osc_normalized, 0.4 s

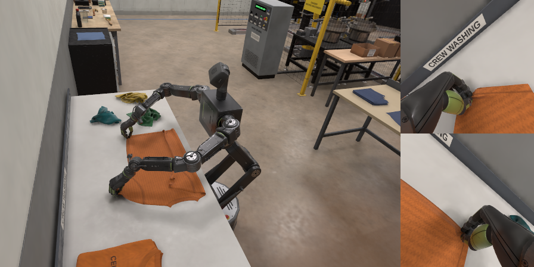R 579 -263 835, 0 1 -100, 100 -2 0, 0, tips 15 35 124, 22 50 125, 4 48 126, -12 47 122, -28 49 109. L 702 233 835, 1 -1 -100, -100 1 -1, 0, tips 16 -43 122, 21 -57 125, 4 -56 124, -13 -53 122, -27 -55 109. Base. Camera 725 1331 2001, -33 -75 -58, -93 35 8

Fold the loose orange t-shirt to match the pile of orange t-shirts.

[-0.004, -0.001, 0.038, 0.000, 0.000, 0.000, 1.00, 0.000, 0.000, 0.000, 0.000, 0.000, 0.000, 0.000, 0.000, 0.000, 0.000, 0.000, 0.000, 0.000, 0.000, 0.000, -0.005, 0.001, 0.039, 0.000, 0.000, 0.000, 1.00, 0.000, 0.000, 0.000, 0.000, 0.000, 0.000, 0.000, 0.000, 0.000, 0.000, 0.000, 0.000, 0.000, 0.000, 0.000, 0.000, 0.000, 0.000]
